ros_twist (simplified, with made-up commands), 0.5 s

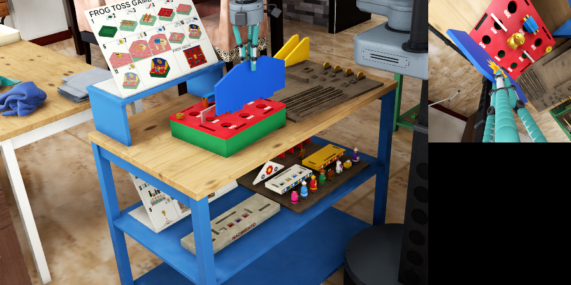R 367 400 255, 0 0 -100, 100 -2 0, 17. Base. Camera -751 1508 816, 68 -57 -46, -67 -74 -8

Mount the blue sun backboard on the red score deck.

twist: {linear: {x: -0.003, y: 0.008, z: -0.076}, angular: {x: -0.01, y: 0.00, z: 0.13}}
gripper: {position: 0.000}
cmd_vel: {linear: {x: 0.000, y: 0.000}, angular: {z: 0.000}}
